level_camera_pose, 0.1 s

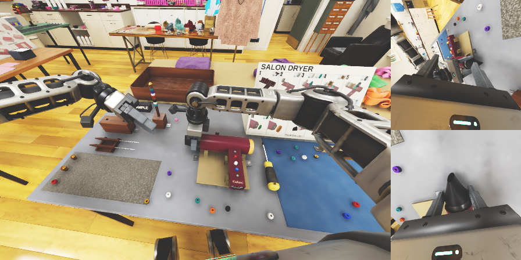R -2 412 324, -5 100 0, 12 0 99, 56. L -132 284 271, 80 50 -33, -29 80 52, 78. Base. Head -8 47. Camera 456, 0 73 68, 100 0 0
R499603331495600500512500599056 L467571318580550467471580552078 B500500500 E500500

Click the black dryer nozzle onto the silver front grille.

R500603331500600500512500599043
